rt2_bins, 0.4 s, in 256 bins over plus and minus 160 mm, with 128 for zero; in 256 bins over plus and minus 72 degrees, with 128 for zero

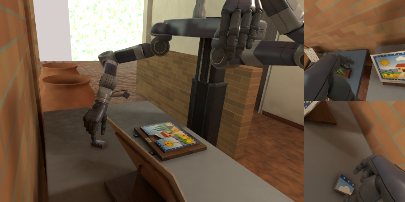R 514 -52 47, 0 0 -100, 82 57 0, 33, tips 15 13 124, 15 80 126, 6 43 74, -10 40 66, -22 39 59. L 402 411 443, 0 0 -100, -87 -50 0, 96, tips 15 12 123, 21 -106 124, 4 -106 125, -13 -107 122, -28 -104 102. Base. Camera 829 689 475, -59 -74 -32, -79 61 6

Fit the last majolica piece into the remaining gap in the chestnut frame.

0 128 128 119 128 128 128 188 128 132 128 128 122 128 128 128 128 128 128 128 128 128 128 128 128 128 128 128 128 0 128 128 128 128 128 128 128 128 128 128 128 128 128 128 128 128 128 128
